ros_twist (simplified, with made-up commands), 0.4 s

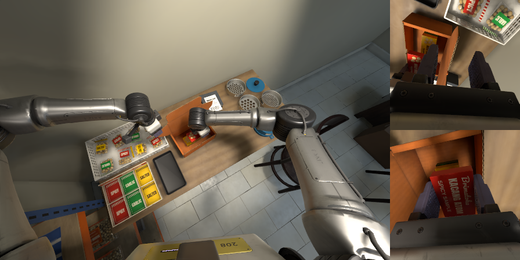R 473 -60 127, 8 -16 -98, -88 -47 0, 53. L 451 155 246, 0 0 -100, 80 60 0, 50. Base. Head -5 69. Camera 216 -4 795, 36 -3 -93, -8 -100 0

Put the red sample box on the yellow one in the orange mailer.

right_twist: {linear: {x: -0.001, y: 0.025, z: 0.000}, angular: {x: 0.00, y: 0.00, z: 0.00}}
right_gripper: {position: 0.051}
left_twist: {linear: {x: 0.000, y: 0.000, z: 0.000}, angular: {x: 0.00, y: 0.00, z: 0.00}}
left_gripper: {position: 0.050}
cmd_vel: {linear: {x: 0.000, y: 0.000}, angular: {z: 0.000}}
head: {pan: 0.00, tilt: 0.00}
